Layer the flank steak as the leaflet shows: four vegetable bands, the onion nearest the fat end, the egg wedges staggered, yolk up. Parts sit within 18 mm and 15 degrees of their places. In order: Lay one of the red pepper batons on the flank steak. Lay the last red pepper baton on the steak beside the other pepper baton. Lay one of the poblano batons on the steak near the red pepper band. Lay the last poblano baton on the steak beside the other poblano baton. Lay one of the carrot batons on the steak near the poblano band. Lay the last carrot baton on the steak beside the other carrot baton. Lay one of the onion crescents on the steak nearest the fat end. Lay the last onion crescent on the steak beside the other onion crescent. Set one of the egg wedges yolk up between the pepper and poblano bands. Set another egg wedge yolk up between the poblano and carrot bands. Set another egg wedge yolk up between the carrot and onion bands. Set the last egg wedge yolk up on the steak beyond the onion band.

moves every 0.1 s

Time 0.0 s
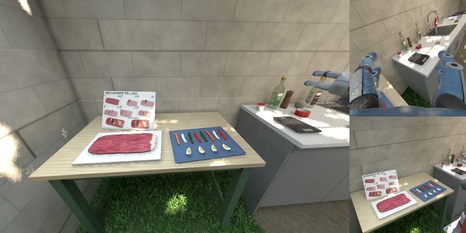C527 R641523353561516578572528437126t518426647i518574647m482574647r482426647e541475243

hold
B505500500
B518501500
B534501500
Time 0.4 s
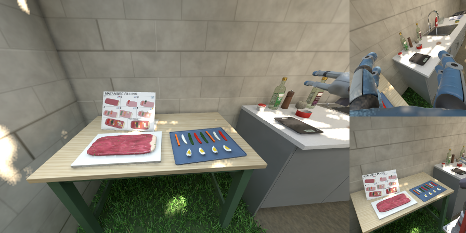C527 R641523353561516578573528437126t518426647i518574647m482574647r482426647e542475242

B542501501
B539501501
B526501500
B510500502
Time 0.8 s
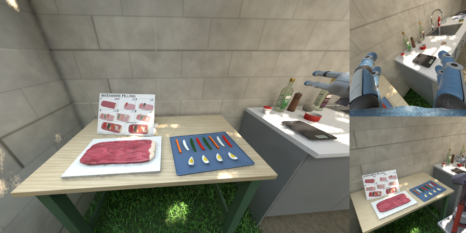C527 R641523353561517577572528437126t518426647i518574647m482574647r482426647e541475243

B500500513
B498500529
B499500545
B500500557
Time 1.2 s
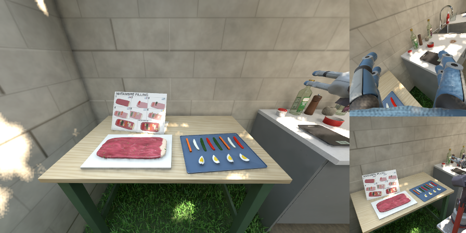C527 R641523353561516578572528437126t518426647i518574647m482574647r482426647e543475244

B500500566
B500500570
B500500569
B501500563
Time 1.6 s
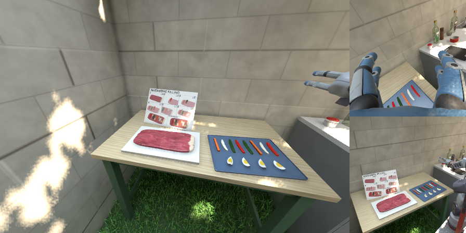C527 R641523353561516577572528437126t518426647i518574647m482574647r482426647e543475244

B501500553
B500500539
B500500522
hold
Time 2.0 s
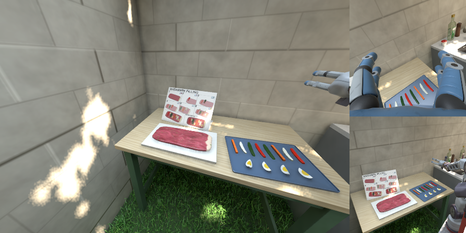C527 R641523353561516577572528437126t518426647i518574647m482574647r482426647e541475243

hold
hold
hold
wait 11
R502502502499500500500
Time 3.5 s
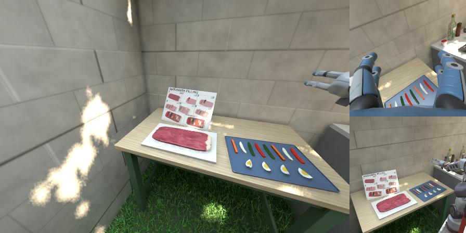C527 R641523353561516578572528437126t518426647i518574647m482574647r482426647e541475243

R506507505496501500500
R510513510493501501500
R512517514490501501500
R515523518487500501500
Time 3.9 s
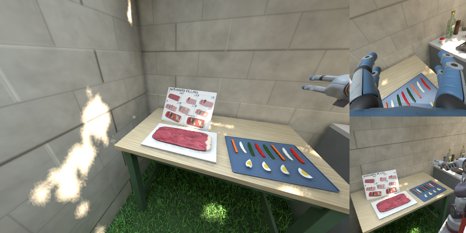C527 R645528356562524575571523434126t518426647i518574647m482574647r482426647e546475248

R515529522484499502500
R515535525482498503500
R513540527480497503500
R509545530479495504500
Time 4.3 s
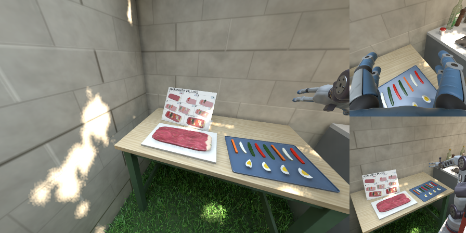C527 R651543367558545568573508432126t518426647i518574647m482574647r482426647e557476260

R504549531478492505500
R499551532478490506500
R493552532479488507500
R488551531480486508500
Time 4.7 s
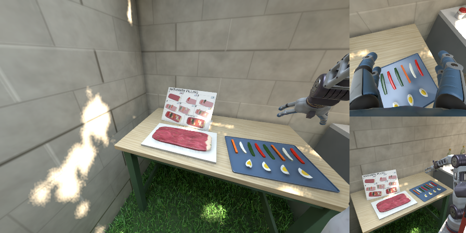C527 R650565380545569557581494442126t518426647i518574647m482574647r482426647e570481278

R484549529482485509500
R481546527484485509500
R479542524487485509500
R479537521489485508500
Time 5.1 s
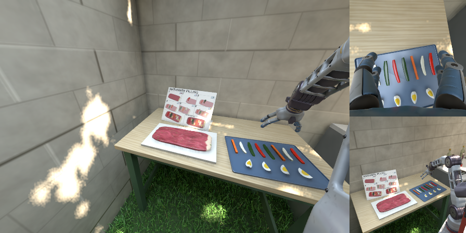C527 R642585391524586545593493463126t518426647i518574647m482574647r482426647e578489293

R480531518491487507500
R482525514493489506500
R486518510495492505500
R491511506497494504500
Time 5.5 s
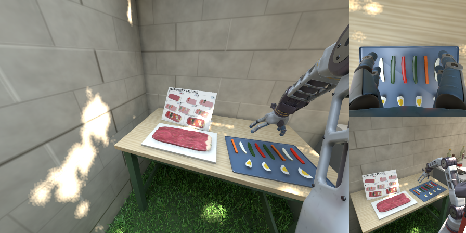C527 R635595396511592539598498478126t518426647i518574647m482574647r482426647e582496303

R496505503
hold
hold
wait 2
R500502500t500502500i500499500m500499500r500501500
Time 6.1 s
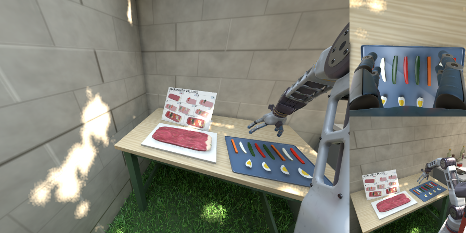C527 R633598398507592537598500482126t518426647i518574647m482574647r482426647e583497304

R500504500t500505500i500495500m500495500r500505500
R500505500t500508500i500492500m500492500r500508500
R500504500t500509500i500490500m500490500r500510500
R500504500t500510500i500490500m500490500r500510500
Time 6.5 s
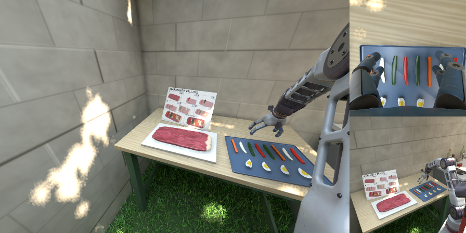C527 R633599398507592538598500482114t518435647i518565647m482565647r482435647e583497304

R500505500t500508500i500490500m500490500r500510500
R500505499t500506500i500490500m500490500r500510500
R500504499t500505500i500489500m500489500r500511500
R500502500t500506500i500489500m500489500r500511500
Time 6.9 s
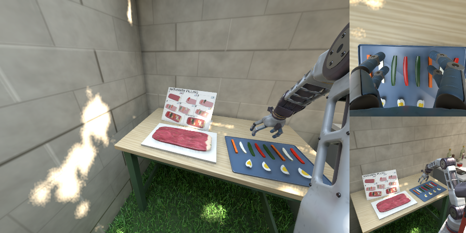C527 R633601397507592537598500482091t518445647i518552647m482552647r482448647e584498305

Rt500507500i500489496m500489496r500511496
Rt500508499i500489491m500489491r500511491
Rt500508499i500490488m500490488r500510488
Rt500508495i500491488m500491488r500509488
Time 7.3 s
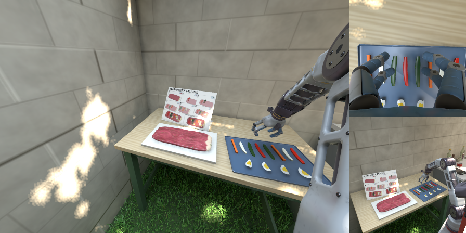C527 R633601398507592537598500482066t518454646i518536638m482536638r482464638e584498305

Rt500509491i500491492m500491492r500509492
Rt500509488i500490496m500490496r500510496
Rt500509489i500490499m500490499r500510499
Rt500509494i500495500m500495500r500505500
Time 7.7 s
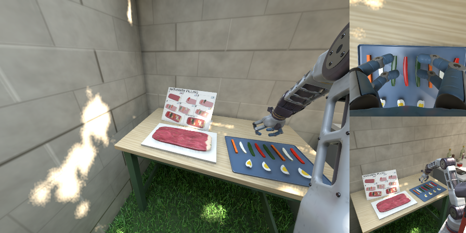C527 R633601398507592537598500482042t518467633i518525631m482525631r482475631e584498305

Rt500508497i500496500m500496500r500504500
Rt500506499
Rt500505500
R500501500t500503500
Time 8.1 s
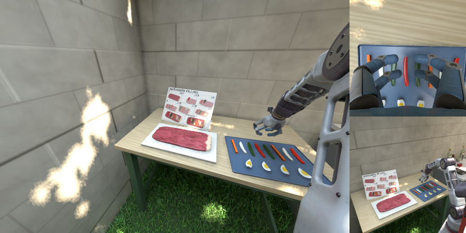C527 R633601398507592537598500482029t518476631i518521631m482521631r482479631e584498305

R500506501t500504499i500496498m500496498r500504498e500505501
R500513501t500501500i500499500m500499500r500501500e500512502
R500521501i500499500m500499500r500501500e500518503
R500523500t500501500i500502501m500502501r500498501e500520503
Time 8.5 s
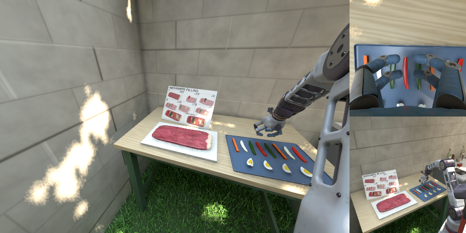C527 R633602397507592537598500482025t518478631i518519630m482519630r482481630e584498305

R500523500e500520502
R500518499t500501500i500501500m500501500r500499500e499518500
R500510498e499511499
hold
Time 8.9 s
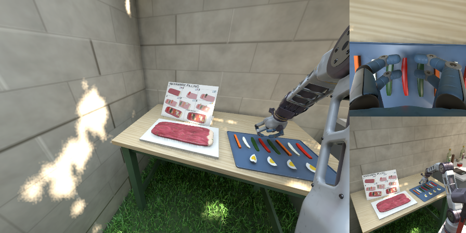C527 R633601394507592537598500482025t518479631i518520630m482520630r482480630e583496303

hold
hold
hold
R497504496
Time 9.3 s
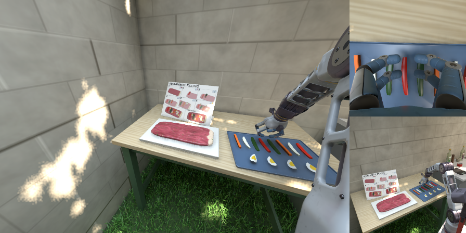C527 R633601394507592538598500482025t518479631i518520630m482520630r482480630e583496303

R494507491500499500500
R491511487499498501500
R490514486
R492516490
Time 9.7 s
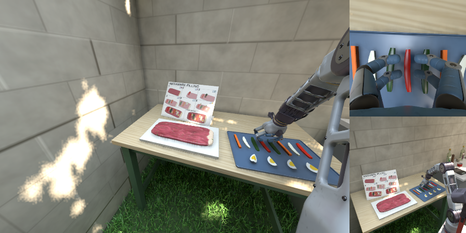C527 R629606389506593537599501484025t518479631i518520630m482520630r482480630e583495302

R496514495500499500500
R499510498
R500505499
R500503500
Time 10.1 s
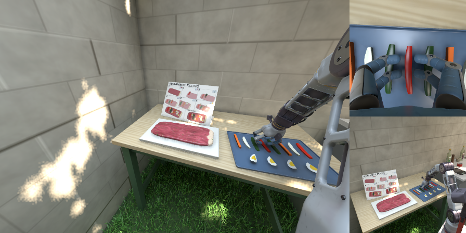C527 R629610388505593537599501484025t518479631i518520630m482520630r482480630e583496302

hold
hold
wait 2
R500502500
R500504500
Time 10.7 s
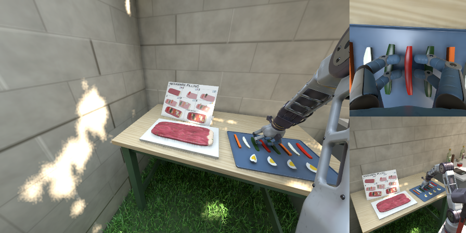C527 R629611388505593537599501484025t518479631i518520630m482520630r482480630e583496303

R500506500
R500505500
R500505500
R500500500
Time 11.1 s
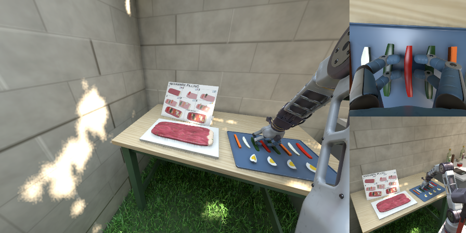C527 R629612388506593537599500484025t518479631i518520630m482520630r482480630e584497304

hold
Rm500500501
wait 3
R500500500t500503500i500497500m500497500r500502500
R500499500t500507500i500494500m500495500r500506500
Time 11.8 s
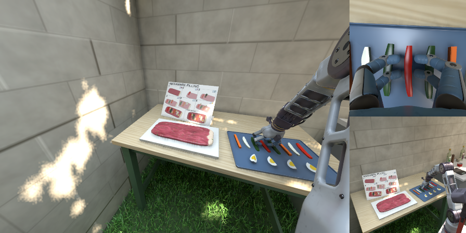C527 R629612388505593537599500484024t518480631i518520630m482520631r482480630e584497303

Rt500505500i500495500m500495500r500509500
R500499500t500503500i500495500m500495500r500505500
Rt500502500i500495500m500495500r500505500
R500500500t500503500m500500499r500499500
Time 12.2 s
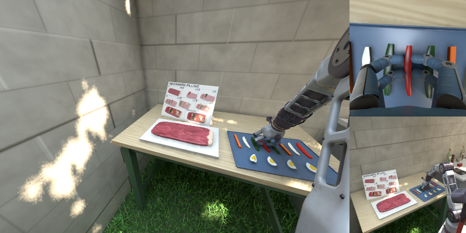C527 R629611388505593537599501484012t518486631i518513630m482515631r482486631e584496303

Rt500503500i500497500m500500499
R500500500t500499499i500499499m500496498r500503498
Rt500500498i500496497m500493497r500507497
R500499500t500501498m500493497
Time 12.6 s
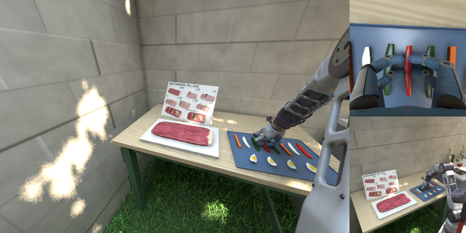C527 R629611388505593537599501484007t518487630i518510629m482514630r482486630e584496303

R500499501
R500498501i500498499m500493497r500507497
R500496500t500501499i500498499m500492496r500508496
R500493500t500502499i500497499m500491496r500509496
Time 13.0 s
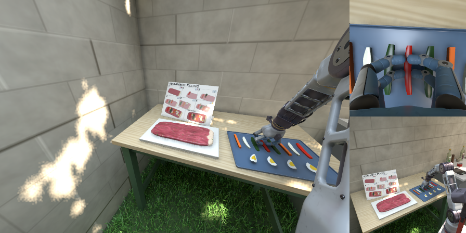C527 R629610388505593537599501484002t518489628i518507627m482514630r482486631e583496303

R500486500
R500481500
R500481500r500509495
R500486500
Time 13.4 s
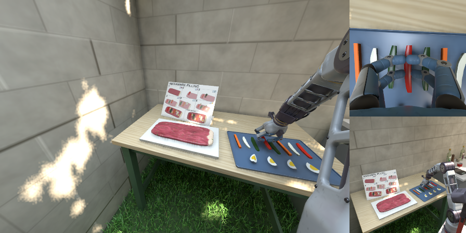C527 R629604388505593537599500484000t518490628i518505627m482514631r482487631e582494300

R500493500
hold
hold
R493495502m500491495
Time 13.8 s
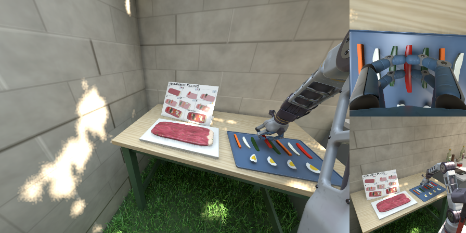C527 R629602388505593537599501484000t518490628i518505627m482514631r482487631e581493299

R485490504500501500500
R474485506
R465483508500501500500
R455483510500501500500
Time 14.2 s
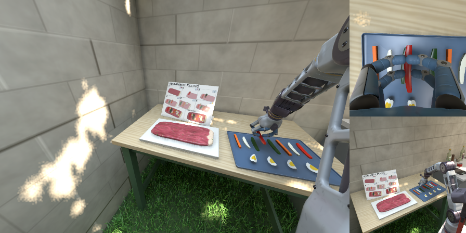C527 R619596391506593537599500483000t518490628i518505627m482514631r482487631e575490297

R450486511500502500500
R447490512
R446494513500501500500
R446497513500502500500
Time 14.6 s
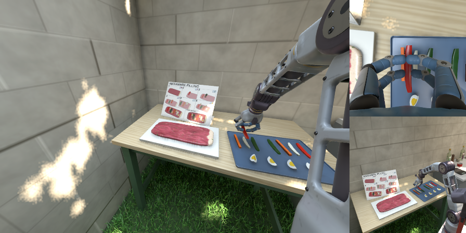C527 R597592396507593537598500481000t518490628i518505627m482514631r482487631e565487296

R446500512500502500500
R446500512500502500500
R445500513
R445500513501501500500
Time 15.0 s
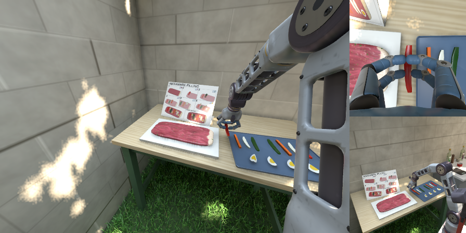C527 R577592400509593537598500478000t518490628i518505627m482514631r482487631e555486298

R446500512501502500500
R446500512
R445500512500502501500
R445500513500502501500
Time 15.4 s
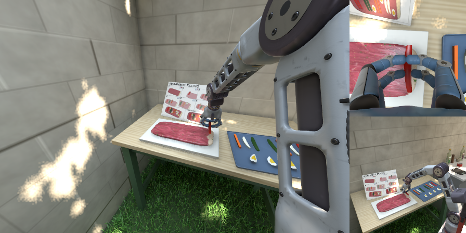C527 R554592405510592537597500476000t518490628i518505627m482514631r482487631e546488301

R446500513500502500500
R446501512
R446500512501501500500
R446500513501502500500
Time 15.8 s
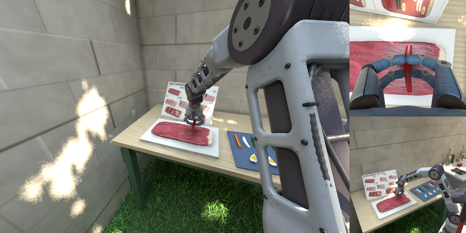C527 R528592411511592537596500473000t518490628i518505627m482514631r482487631e537491306

R445500513
R445500513500501500500
R446500512
R447501512501501500500
